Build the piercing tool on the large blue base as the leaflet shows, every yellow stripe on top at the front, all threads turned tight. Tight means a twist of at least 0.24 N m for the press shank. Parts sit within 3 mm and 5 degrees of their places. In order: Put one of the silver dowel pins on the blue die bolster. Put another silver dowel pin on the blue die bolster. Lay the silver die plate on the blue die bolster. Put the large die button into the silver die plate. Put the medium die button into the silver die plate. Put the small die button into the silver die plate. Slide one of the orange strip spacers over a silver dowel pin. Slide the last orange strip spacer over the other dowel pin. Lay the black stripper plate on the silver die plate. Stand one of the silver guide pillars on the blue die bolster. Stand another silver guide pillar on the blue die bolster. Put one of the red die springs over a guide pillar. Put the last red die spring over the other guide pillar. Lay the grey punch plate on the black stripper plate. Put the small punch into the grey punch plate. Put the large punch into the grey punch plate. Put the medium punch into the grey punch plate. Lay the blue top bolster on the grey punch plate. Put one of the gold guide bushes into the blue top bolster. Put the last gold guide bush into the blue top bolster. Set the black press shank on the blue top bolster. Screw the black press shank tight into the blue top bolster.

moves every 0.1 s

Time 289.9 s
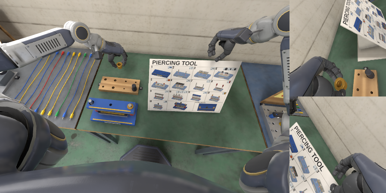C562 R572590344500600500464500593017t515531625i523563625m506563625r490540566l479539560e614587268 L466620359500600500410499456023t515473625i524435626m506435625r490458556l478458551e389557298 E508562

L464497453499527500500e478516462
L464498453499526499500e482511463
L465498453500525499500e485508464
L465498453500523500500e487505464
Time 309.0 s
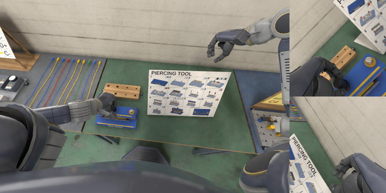C562 R572592344500600500464500593017t515531625i523563625m506563625r490540566l479539560e613588268 L457651315500600499471499404020t515472625i525437626m506437626r489457556l478458551e378574265 E508562

L499500499501474500500t501503500i500497500m500497500
L500500499501466500500t501503500i500496500m500496500
L501500499500458500500t500506500i500492500m500494500r500501502l500501501e537567493
L501500499500454500500t500504500i499494500r500502506l501502505
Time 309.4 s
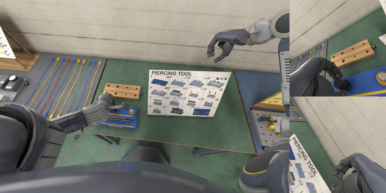C562 R572592344500600500464500593017t515531625i523563625m506563625r490540566l479539560e614588268 L457651315501600500526500403031t516476625i525431626m506431626r490458557l478459551e388597259 E508562

L501500499500460501500t499502499i499497499r500501504l500501504
L501500498500470501500r501503504l501502504
L500500498500483501500r501502504l501502503
Ll501501503
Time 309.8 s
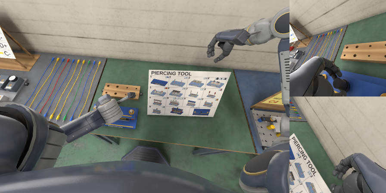C562 R572592344500600500464500593017t515531625i523563625m506563625r490540566l479539560e613588268 L457651315500600501559501420033t515477624i524429625m506430626r491461563l479462557e403614258 E508562

Lr500500502
Lr500499501l500500502
Lr500499501
Ll500500501
L501500499r499500501
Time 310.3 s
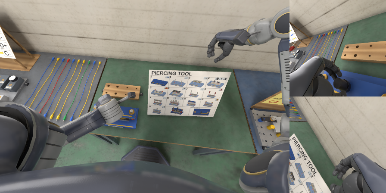C562 R572592344500600500464500593017t515531625i523563625m506563625r490540566l479539560e613588268 L457651315500600501559501419033t515477624i524429625m506430626r491460565l479462559e404615258 E508562

L501500499
hold
hold
L500500499500501500500t500497500i500504500m500505500
L500500499500503500500t500496500
